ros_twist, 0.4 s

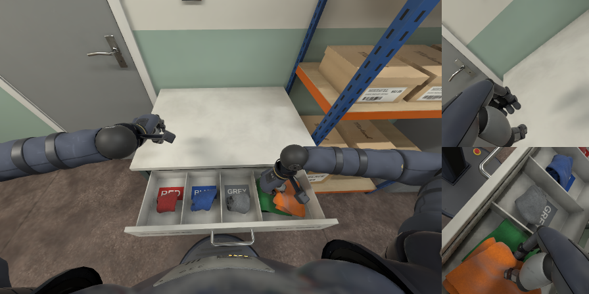R 320 -243 749, -2 -53 -85, 5 85 -53, 5, tips 16 30 125, 21 49 125, 8 49 126, -13 47 122, -28 49 109. L 506 177 915, 31 -1 -95, -95 2 -31, 27, tips 15 -26 124, 21 -67 125, 4 -68 125, -12 -68 122, -28 -69 109. Base. Head -5 52. Camera 125 -7 1310, 61 -5 -79, -9 -100 0

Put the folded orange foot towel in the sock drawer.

right_twist: {linear: {x: 0.001, y: 0.009, z: -0.007}, angular: {x: 0.24, y: 0.00, z: 0.00}}
right_gripper: {position: 0.000}
right_thumb: {thumb_x: 0.000, thumb_y: 0.000, thumb_z: 0.000}
right_index: {index_x: 0.000, index_y: 0.000, index_z: 0.000}
right_middle: {middle_x: 0.000, middle_y: 0.000, middle_z: 0.000}
right_ring: {ring_x: 0.000, ring_y: 0.000, ring_z: 0.000}
right_little: {little_x: 0.000, little_y: 0.000, little_z: 0.000}
left_twist: {linear: {x: 0.000, y: 0.000, z: 0.000}, angular: {x: 0.00, y: 0.00, z: 0.00}}
left_gripper: {position: 0.026}
left_thumb: {thumb_x: 0.000, thumb_y: 0.000, thumb_z: 0.000}
left_index: {index_x: 0.000, index_y: 0.000, index_z: 0.000}
left_middle: {middle_x: 0.000, middle_y: 0.000, middle_z: 0.000}
left_ring: {ring_x: 0.000, ring_y: 0.000, ring_z: 0.000}
left_little: {little_x: 0.000, little_y: 0.000, little_z: 0.000}
cmd_vel: {linear: {x: 0.000, y: 0.000}, angular: {z: 0.000}}
head: {pan: 0.00, tilt: 0.00}
